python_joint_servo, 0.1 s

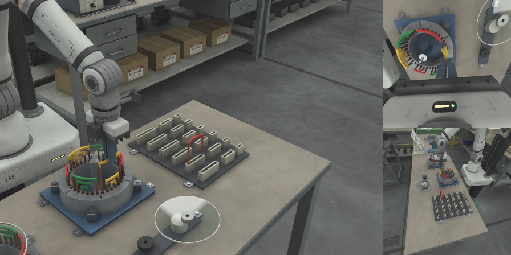R joints -16 11 116 0 52 -79, 478 119 1022, 1 0 -100, 100 9 1, 4. Torso joints 485. Camera 1246 -345 1675, -60 59 -54, 68 73 3
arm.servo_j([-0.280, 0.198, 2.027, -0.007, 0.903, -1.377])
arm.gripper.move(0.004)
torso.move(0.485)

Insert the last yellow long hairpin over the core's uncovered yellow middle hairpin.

arm.servo_j([-0.280, 0.228, 2.049, -0.008, 0.855, -1.376])
arm.gripper.move(0.000)
